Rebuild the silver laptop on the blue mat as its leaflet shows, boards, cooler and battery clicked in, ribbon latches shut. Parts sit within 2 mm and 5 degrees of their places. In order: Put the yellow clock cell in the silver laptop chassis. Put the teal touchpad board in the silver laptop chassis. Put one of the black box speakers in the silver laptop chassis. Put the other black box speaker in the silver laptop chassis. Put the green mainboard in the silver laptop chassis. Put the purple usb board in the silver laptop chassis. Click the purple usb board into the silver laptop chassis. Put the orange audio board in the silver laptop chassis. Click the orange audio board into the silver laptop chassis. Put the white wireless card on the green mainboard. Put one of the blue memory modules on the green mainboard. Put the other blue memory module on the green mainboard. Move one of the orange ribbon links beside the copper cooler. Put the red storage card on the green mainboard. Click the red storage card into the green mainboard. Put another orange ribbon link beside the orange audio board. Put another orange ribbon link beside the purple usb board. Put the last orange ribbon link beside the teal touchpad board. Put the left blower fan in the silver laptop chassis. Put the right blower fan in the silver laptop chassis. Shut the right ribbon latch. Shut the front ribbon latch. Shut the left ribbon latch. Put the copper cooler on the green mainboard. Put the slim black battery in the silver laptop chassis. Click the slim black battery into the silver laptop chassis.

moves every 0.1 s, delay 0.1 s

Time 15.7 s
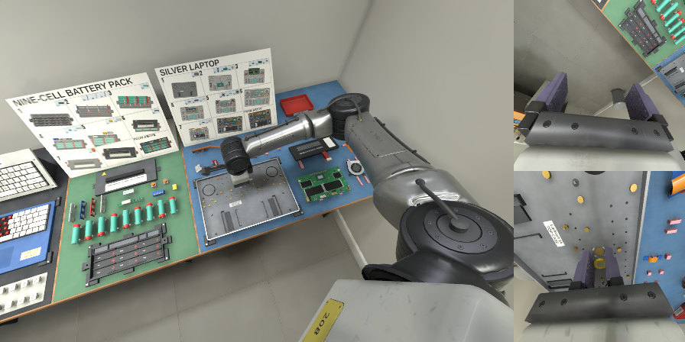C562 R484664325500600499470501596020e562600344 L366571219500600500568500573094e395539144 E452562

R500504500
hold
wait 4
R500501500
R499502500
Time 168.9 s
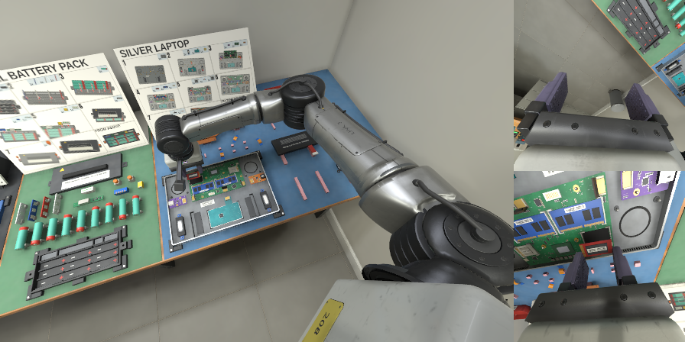C562 R448642326499600500404499471041e528585342 L366572219500600500568500573094e395539144 E452562

R500510500
hold
hold
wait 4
R501489501500501500500e500492502
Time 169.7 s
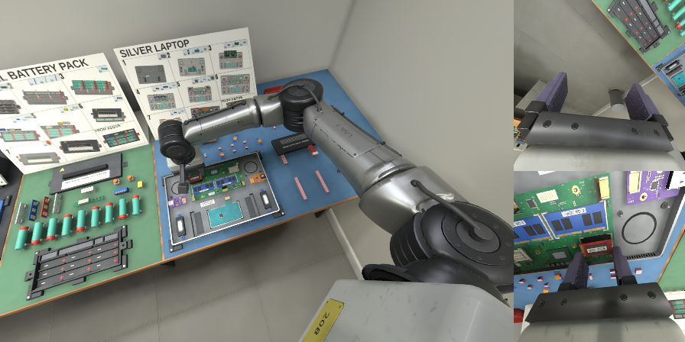C562 R448645326499600501405499469041e528587341 L366572219500600500568500573094e395539144 E452562

R504480503500504500500e505486505
R513478514500514500500
R525485525500524500500
R534491534500533500500
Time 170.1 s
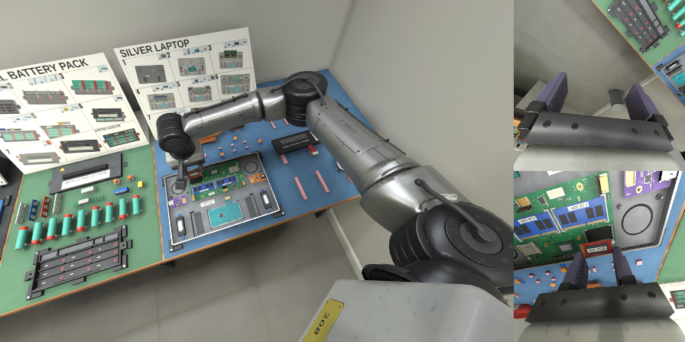C562 R450639328498600501403499477041e530583343 L366572219500600500568500573094e395539144 E452562

R538495538500537500500
R539497540499539500500
R539497539500539500500
R539499539500539500500e538496505
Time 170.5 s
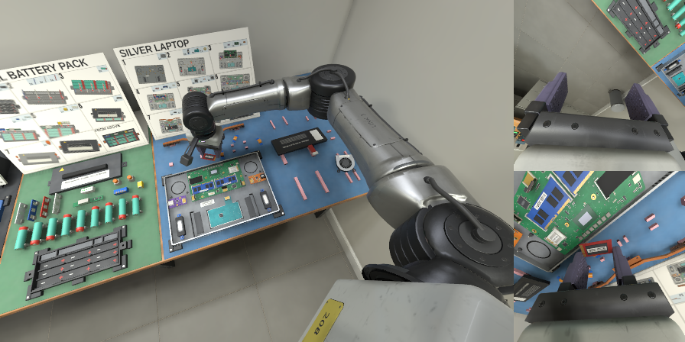C562 R465636343499600501404498527041e547582347 L366572219500600500568500573094e395539144 E452562

R539502539500539500500e537496503
R538504539500538500500e533496502
R538505539500538499500
R535508535500535500500
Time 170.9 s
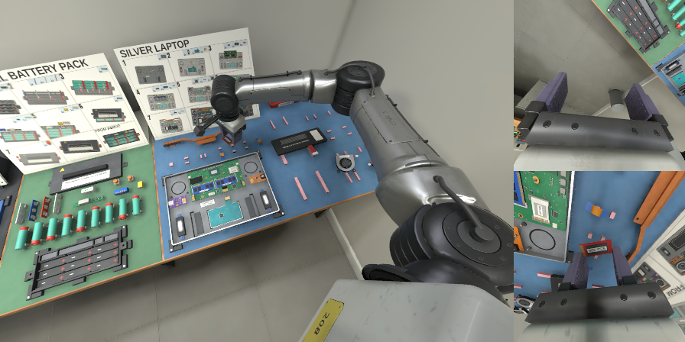C562 R481637358499600502433498574041e562581349 L366572219500600500568500573094e395539144 E452562

R530513530500529500500
R518522518501518500500
R507528507
R500526500500501500500
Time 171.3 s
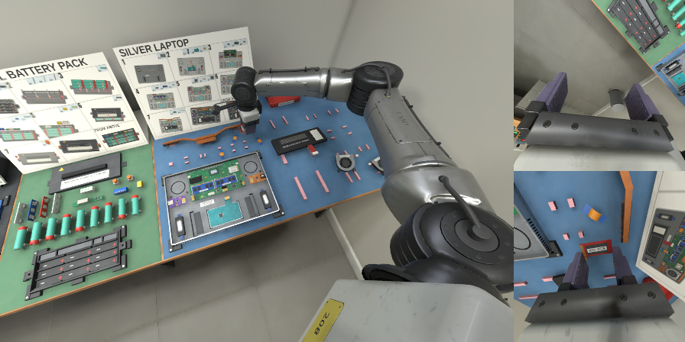C562 R493641370500600502468498595041e571582348 L366571219500600500568500573094e395539144 E452562

R499519500
R500511500
R500508500
R500505500
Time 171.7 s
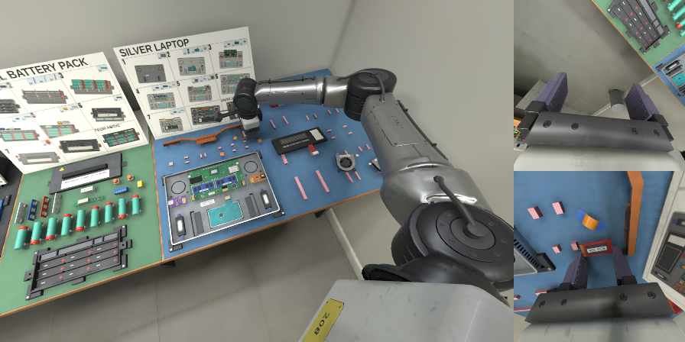C562 R493650371501600502469498595041e570585347 L366571219500600500568500573094e395539144 E452562

R499504500
hold
R500501500
hold
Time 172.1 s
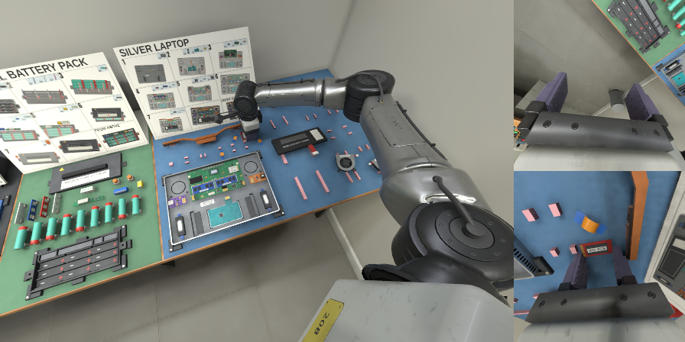C562 R493652371500600502469498595041e569586347 L366571219500600500568500573094e395539144 E452562

hold
R500500500500500500510
R500500500500500500507
hold
hold
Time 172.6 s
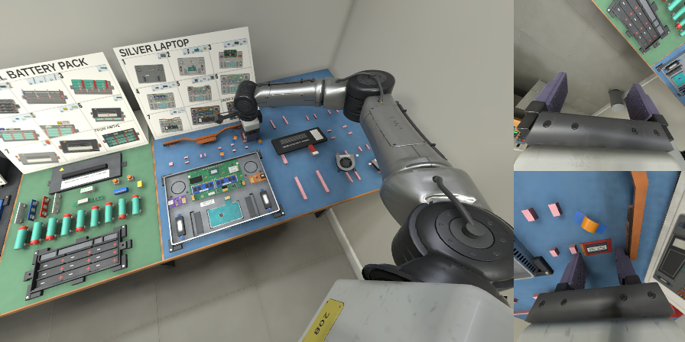C562 R493652371500600502469498595051e569586347 L366571219500600500568500573094e395539144 E452562

hold
hold
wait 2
R500488500
R499476499
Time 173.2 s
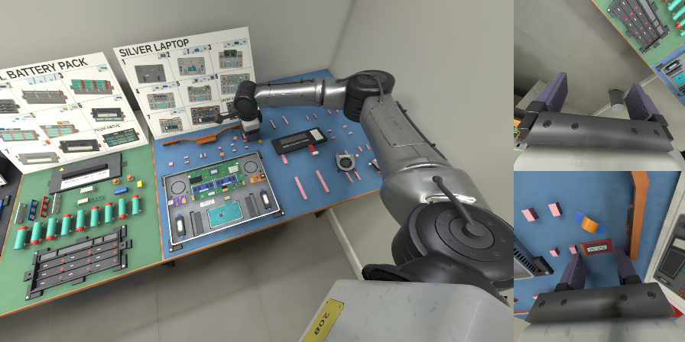C562 R493652371501600502469498595048e569586347 L366571219500600500568500573094e395539144 E452562

R493469498499501500500
R488472497498501500482e493489502
R487487496e489492502
R491503497499500500500e492501500
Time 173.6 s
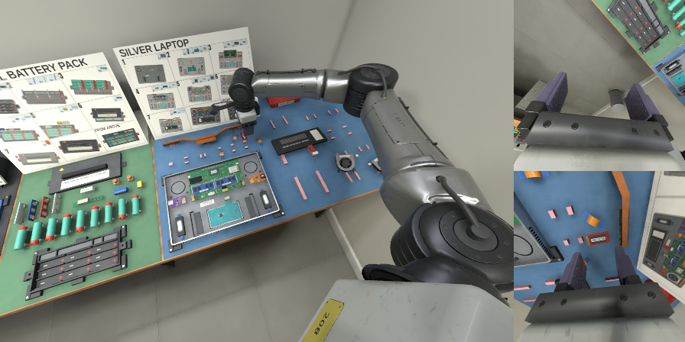C562 R490640370500600501470499595048e569582348 L366571219500600500568500573094e395539144 E452562

R496508498e494503500
Re498501500
hold
hold
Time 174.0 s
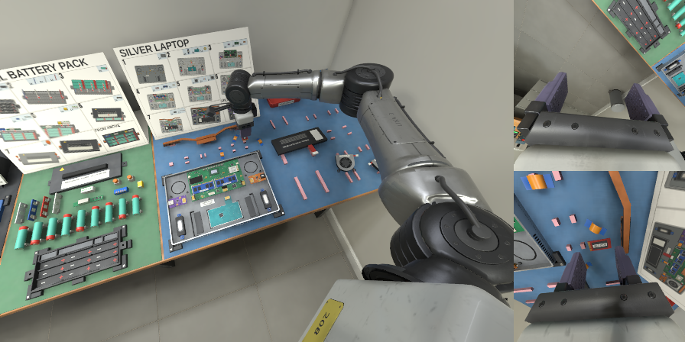C562 R488642369500600500470500595046e566582348 L366572219500600500568500573094e395539144 E452562

hold
hold
hold
R500501500500494501470
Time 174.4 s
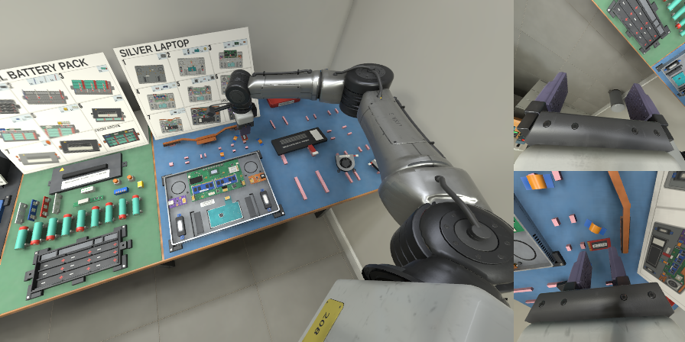C562 R488642369500600500470500595030e566582348 L366572219500600500568500573094e395539144 E452562

R500501500500486501500
R500501500500478500500
R500501500500472500500
R500502500500466500500
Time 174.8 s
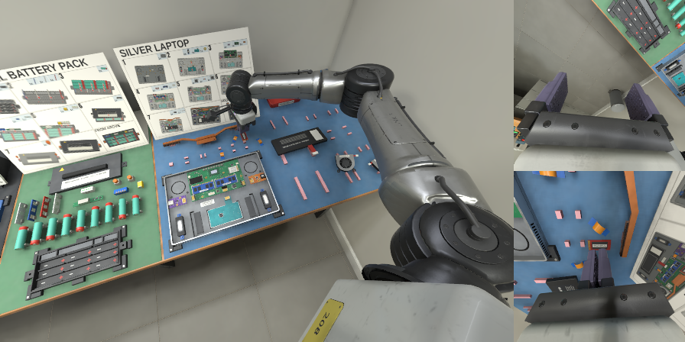C562 R488643369500600500449500586000e566583348 L366572219500600500568500573094e395539144 E452562

R500502500500463500500
R500502500500462500500
R500502500500462500500
R500502500501461500500e499495501
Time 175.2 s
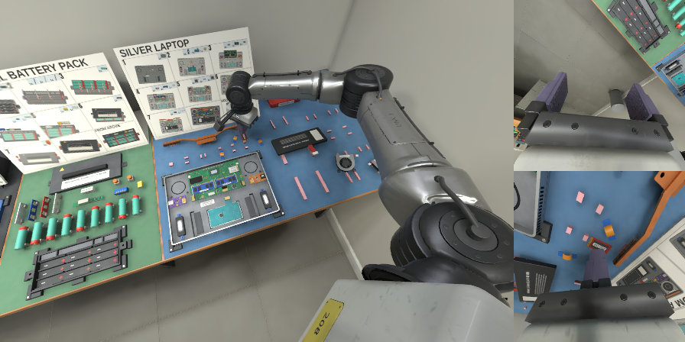C562 R488643369500600500413500549000e566583348 L366572219500600500568500573094e395539144 E452562

R500502500501462500500
R500501500500464500500
R500502500500468500500
R500502499500474501500
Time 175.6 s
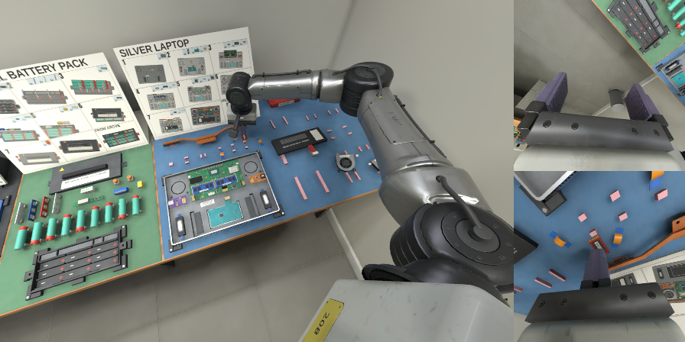C562 R489644369500600500400500499000e566582348 L366571219500600500568500573094e395539144 E452562

R500503499500479501500
R501507500500485500500
R500510501500491499500
R500508500500496500500
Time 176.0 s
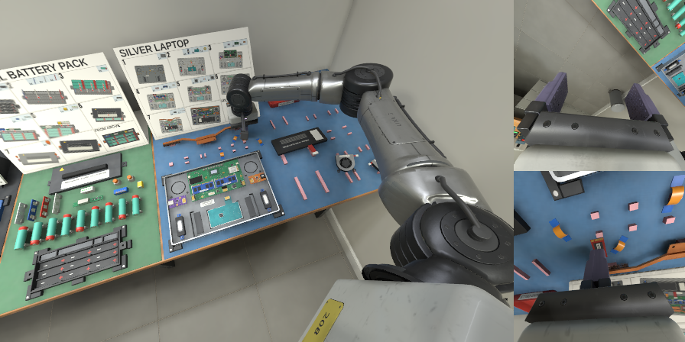C562 R489646369500600500404500472000e566582348 L366571219500600500568500573094e395539144 E452562

hold
hold
hold
hold
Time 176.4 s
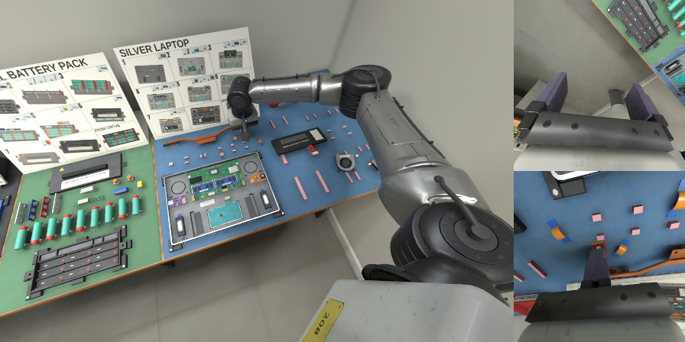C562 R489647369499600500405499470000e566583348 L366571219500600500568500573094e395539144 E452562

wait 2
R500505500
R500509500500500499500
R500510499
R500508500
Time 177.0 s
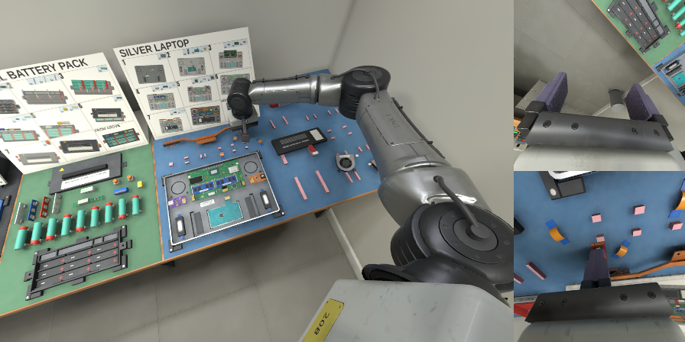C562 R489649369500600500405500470000e565584348 L366571219500600500568500573094e395539144 E452562

R500506500
R500505500
R500504500
R500505500
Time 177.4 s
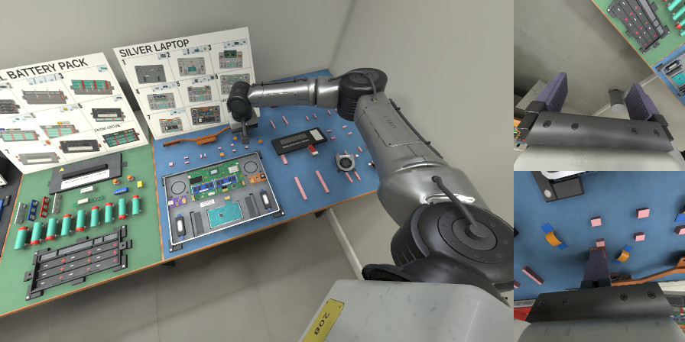C562 R488652369500600500405500470000e565585348 L366571219500600500568500573094e395539144 E452562

R502505500
R504505501
R506505501
R507505502
hold
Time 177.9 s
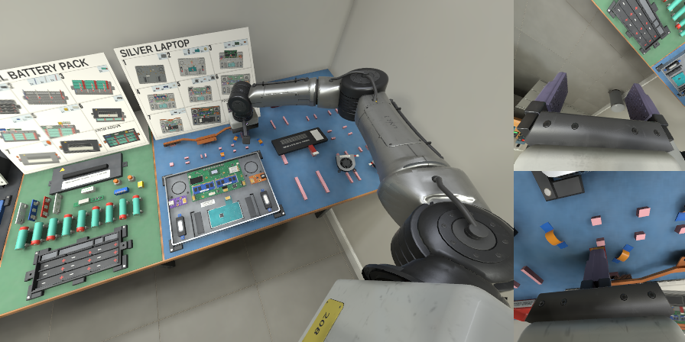C562 R489652369500600500405500470000e566585348 L366571219500600500568500573094e396539144 E452562

hold
hold
R503494499
R503482499500501499500
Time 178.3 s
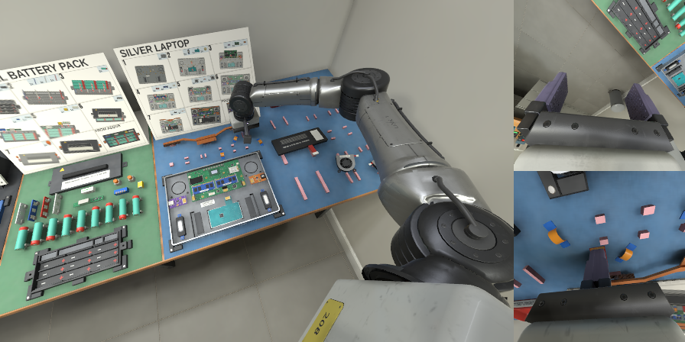C562 R490652370500600500405500470000e566585348 L366571219500600500568500573094e395539144 E452562

R502470500500507500500
R500467501500515500519e505484502
R500477501500526500500
R499491500500535500500
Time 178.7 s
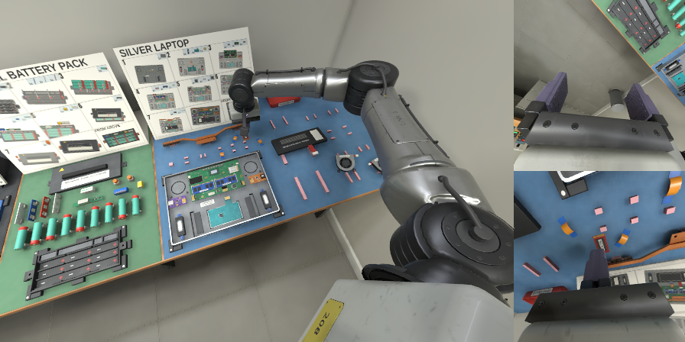C562 R490640370500600500401500484000e568581348 L366571219500600500568500573094e395539144 E452562

R500501499499540500500
R500501499500541500500
R500500500500541500500
R500500500500540500500e500500500
